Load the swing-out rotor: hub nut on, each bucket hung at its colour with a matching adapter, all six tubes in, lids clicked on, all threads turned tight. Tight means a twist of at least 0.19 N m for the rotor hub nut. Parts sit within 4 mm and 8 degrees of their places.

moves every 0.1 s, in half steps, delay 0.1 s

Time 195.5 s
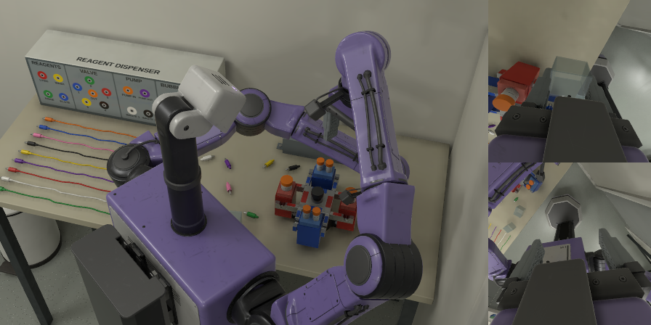C547 R546716463500600500562500422094e547699389 L576820498500600500489500401057e499748528

L472398559499510502500e460450542
L456430593499516502500e447464565
L447458618499520502500e434480583
L444478628500522500500e428492586
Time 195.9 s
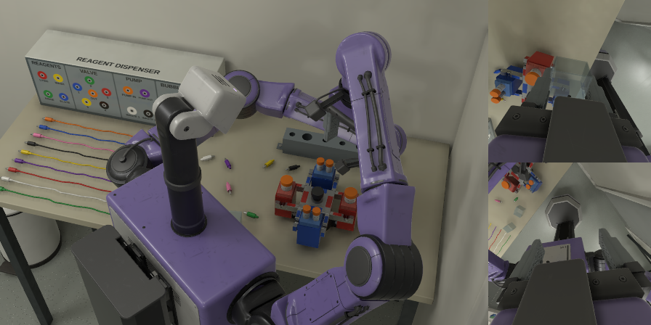C547 R546716463500600500562500422094e547699389 L570804510500600500482500402057e491738537

L449500615502520501500e439504572
L461518589502516501500
L476536554
L489550527
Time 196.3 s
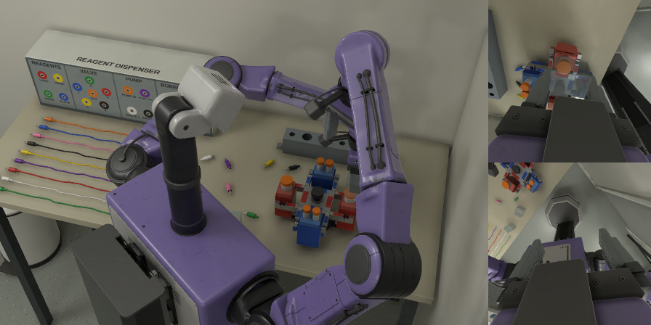C547 R545716464500600500562500422094e547699389 L564805524500600500473500404057e484739545

L495556509
L498556503
L499540502
hold
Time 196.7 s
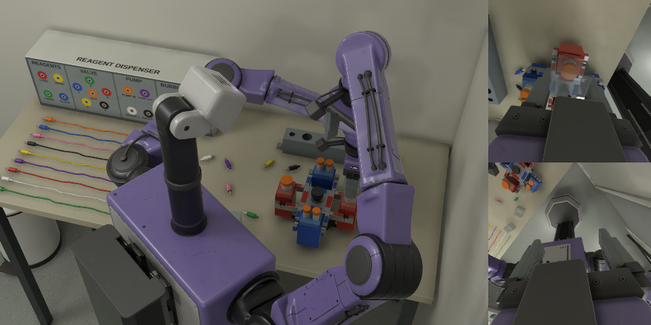C547 R546716463500600500562500422094e547699389 L563813527500600500472500404057e483742547

hold
hold
hold
L500512500
L500524500e502518504
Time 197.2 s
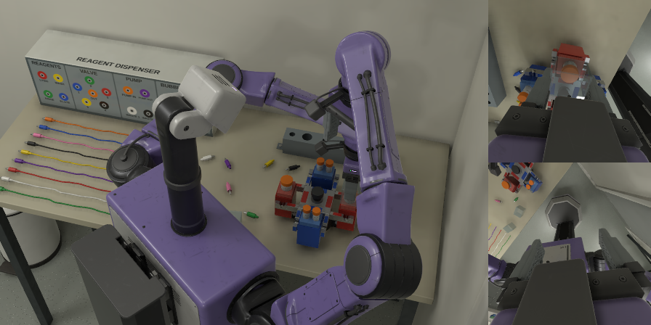C547 R546716463500600500562500422094e547699389 L563815527500600500472500404057e483743547

L500532500
L500532500
L500522500
hold
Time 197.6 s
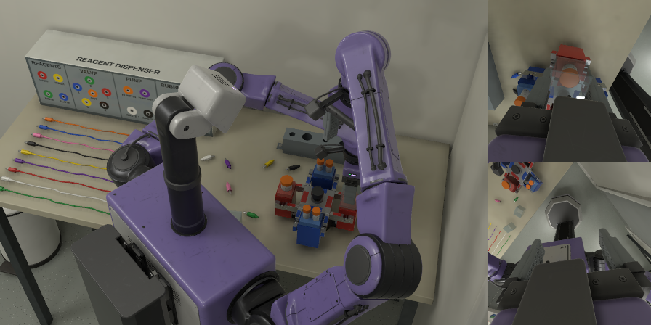C547 R546716463500600500562500422094e547699389 L563819527500600500472500404057e484746548

hold
hold
hold
hold
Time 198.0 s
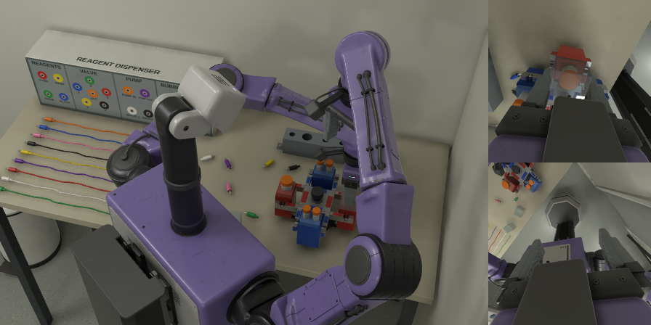C547 R545716463500600500562500422094e547699389 L563820527500600501472501404057e484746548

L500510500
L500516500
L500520500
L500524500
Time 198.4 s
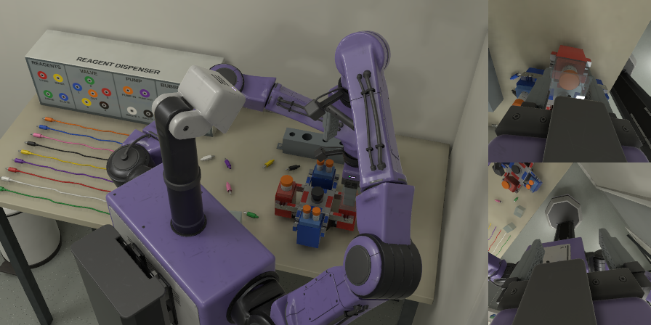C547 R545716463500600500562500422094e547699389 L563820527500600500472501404057e484746548

L500524500
L500526500
hold
L500524500
L500518500
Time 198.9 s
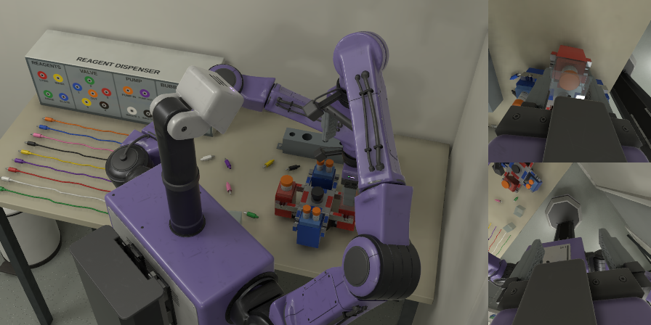C547 R545716463500600500562500422094e547699389 L563820527501600500472501404057e484747548

L500510500
L500502500
L500496500
L500492500
L500490500
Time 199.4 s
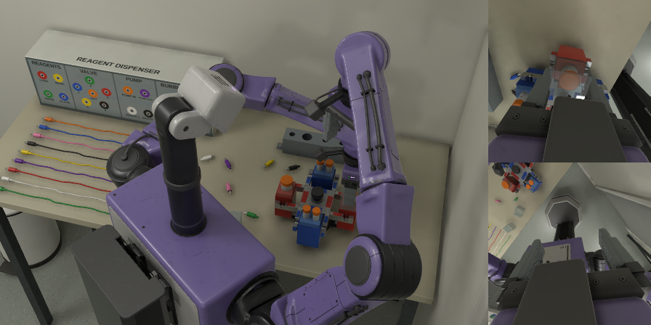C547 R545716463500600500562500422094e547699389 L563820527500600500472500404057e484746548

hold
hold
hold
hold
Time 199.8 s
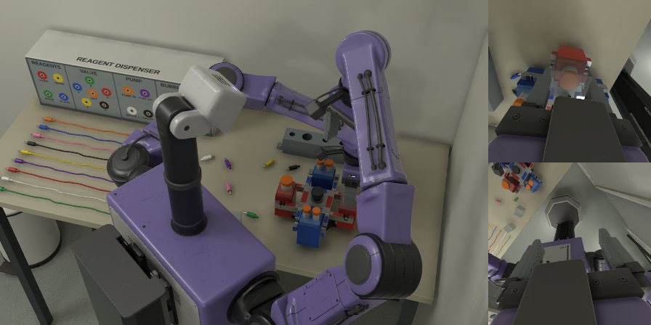C547 R546716464500600500562500422094e547699389 L563819527500600500472500404057e484746548

hold
L500502500
L500506500
hold
L500504497500500500512
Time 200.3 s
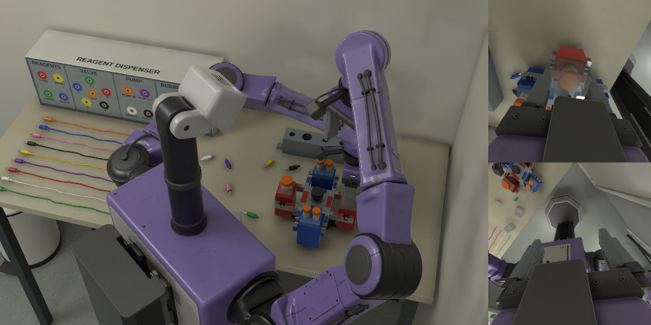C547 R546716463500600500562500422094e547699389 L563820527500600500472500404057e484746548

hold
hold
hold
hold
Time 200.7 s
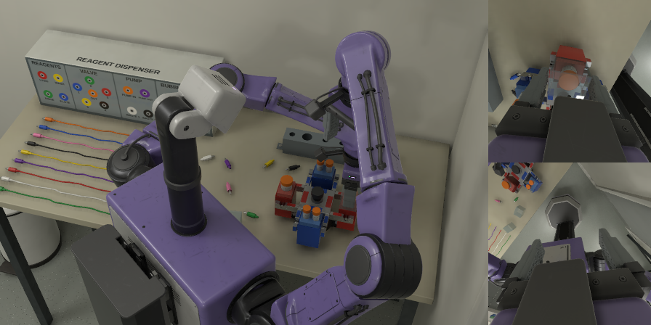C547 R546716463500600500562500422094e547699389 L563820526500600500472500404069e484746548

hold
L500472500e496494502
L496444502500502500500
L479418511500504500500
L456414524500508500500
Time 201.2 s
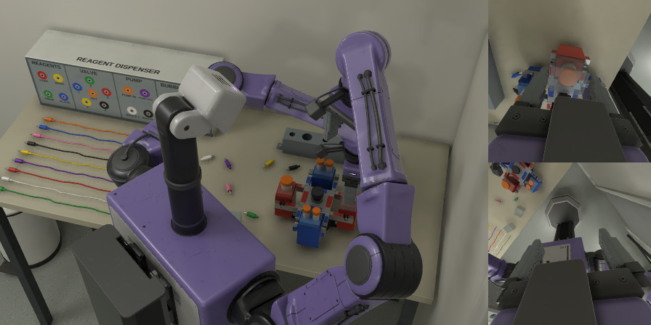C547 R546716463500600500562500422094e547699389 L563816527500600500472500404069e484745548

L424438540500514500500e423466547
L398470553500520500500e400488564
L378498563499524502500
L369514568499526502500
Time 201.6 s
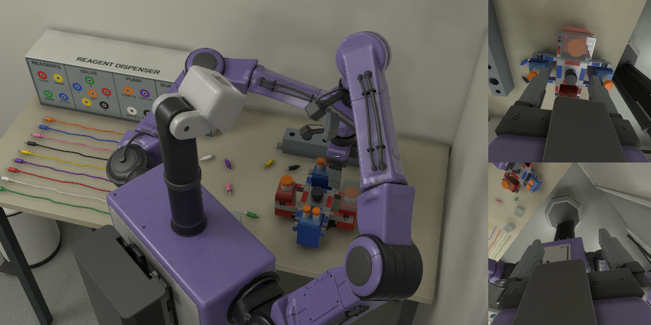C547 R546716463500600500562500422094e547699389 L552807533501600500465501406069e474739554

L366518568499526502500
L365520567499526502500e364522549
L366520566499526502500e360534541
L365522567500524503500
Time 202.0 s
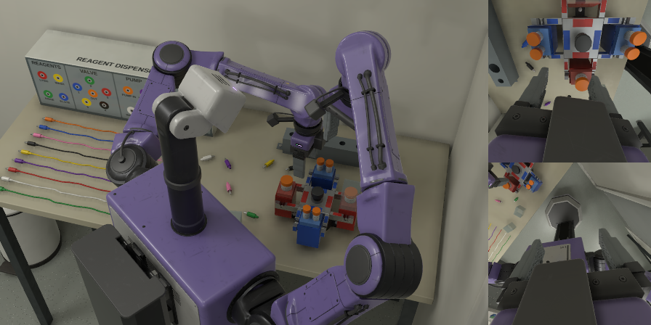C547 R546716463500600500562500422094e547699389 L529809544501600500451500413069e448742565

L365522567500524503500
L365522570502526501500
L366520568502526501500
L365522567500526503500
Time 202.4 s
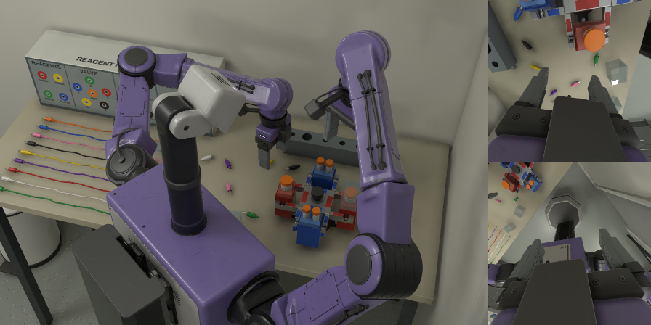C547 R546716464500600500562500422094e547699389 L511812554501600500441501419069e432747567

L365522567500526503500
L365522567499526502500
L365522567499526502500
L365520567499526502500
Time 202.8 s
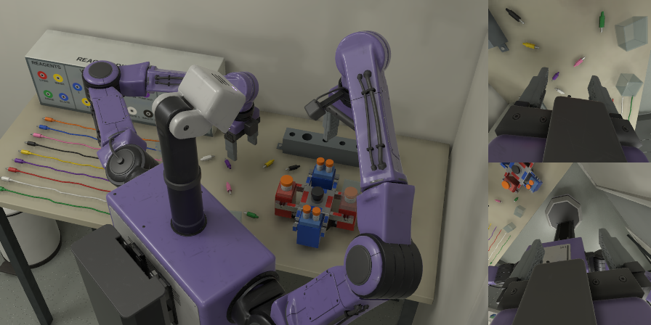C547 R545716463500600500562500422094e547699389 L491815565501600500431500428069e409755564

L365520567500526503500
L365522567500524503500
L365522567502524501500e410552423
L363522569502526501500e423548423
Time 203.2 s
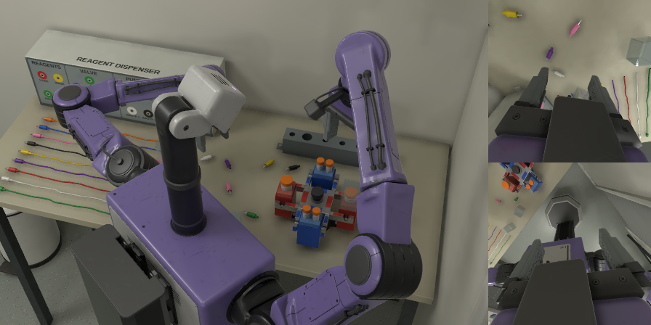C547 R545716463500600500562500422094e547699389 L471818575501600500422500438069e391765554

L363522569500526503500
L363522569500526503500
L369530565500524503500
L379542561502522501500
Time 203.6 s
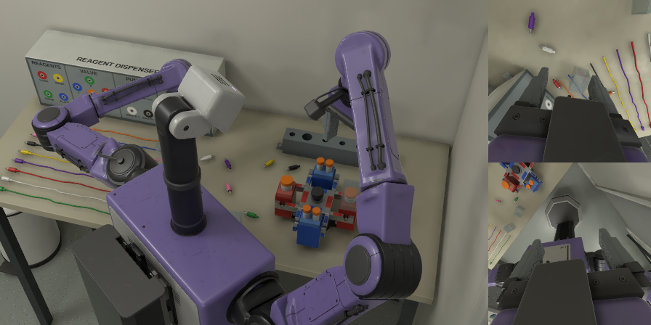C547 R545716463500600500562500422094e547699389 L448821587501600500413500451069e378773540

L409556546502516501500
L442564529
L472552514500506503500
hold
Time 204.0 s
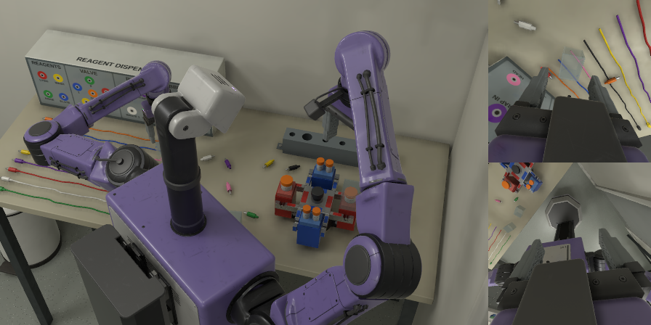C547 R545716463500600500562500422094e547699389 L437829592501600500410500457069e376777535

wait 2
L498500499
hold
L500502500
L500518500
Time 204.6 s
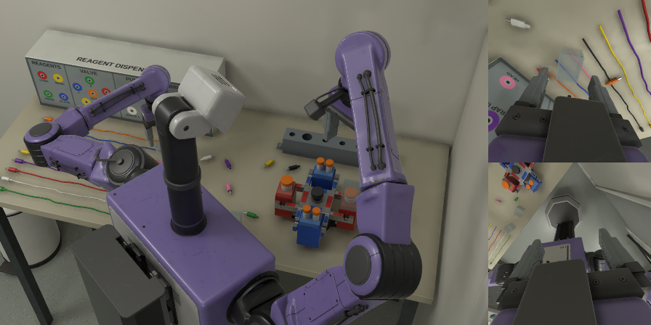C547 R545716463500600500562500422094e547699389 L436832593500600500409500458069e376777535

L500534500e502514497
L500552500e502516497
L500560500
L500560500
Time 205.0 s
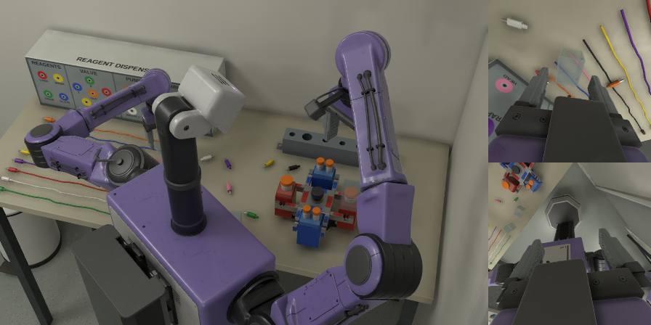C547 R545716463500600500562500422094e547699389 L436837593500600500409500458069e376779535

L500552500501502498500
L500536500
hold
hold
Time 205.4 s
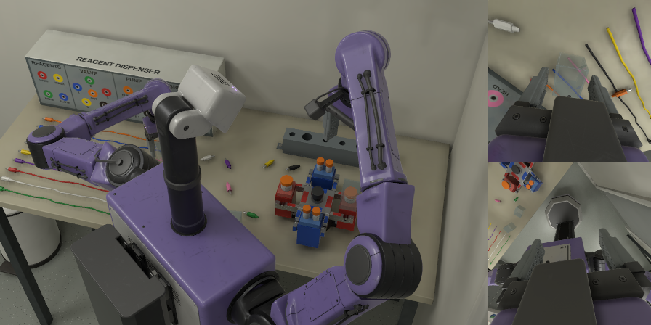C547 R545716463500600500562500422094e547699389 L436844593500600500409500458069e376780535

hold
hold
L500500500500500500466
hold
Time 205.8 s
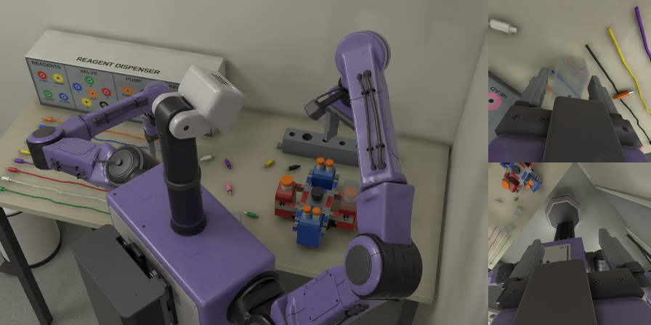C547 R545716463500600500562500422094e547699389 L436845593500600500409500458069e376780534

hold
hold
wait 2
L500470500
L501438498
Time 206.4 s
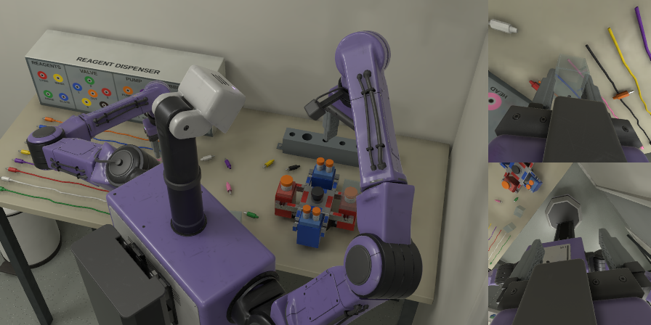C547 R545716463500600500562500422094e547699389 L436845593500600500409500458045e376780535

L507402498500498500500
L518384493500496500500
L549392482499488502500
L586410471499482502500
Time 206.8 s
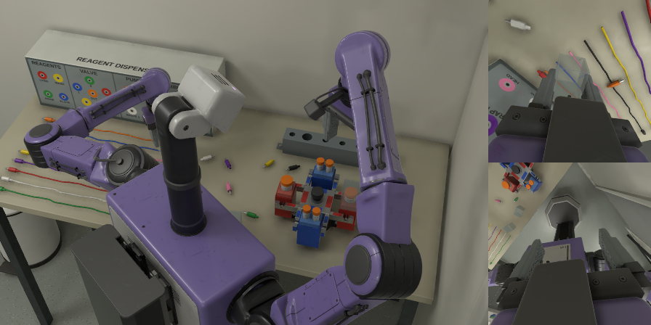C547 R545716463500600500562500422094e547699389 L437831592501600501410501457045e376778534

L616434458499476502500
L634450452498472499500
L640460449498470499500
L643464449498468499500
